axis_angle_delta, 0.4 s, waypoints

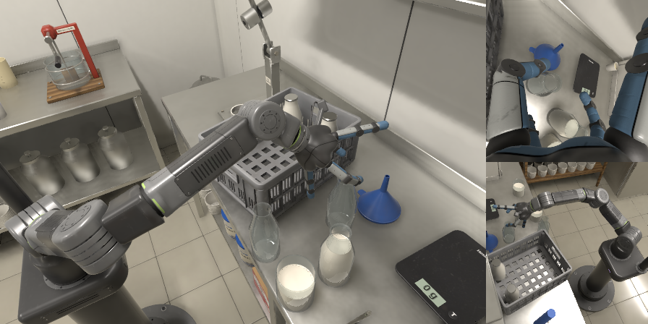R 718 -280 220, 73 -22 -64, -29 -96 0, 74, tips 0 -45 147, 114 0 129, 0 45 147, -114 0 129. Camera 321 -669 716, 26 70 -66, 90 -43 -10

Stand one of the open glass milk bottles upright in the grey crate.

position: 0.1 0.6 -3.9; gripper: 5.4; thumb: 0.0 1.2 -0.3; index: -0.3 0.0 0.2; middle: 0.0 -1.6 -0.4; ring: 0.3 0.0 0.2
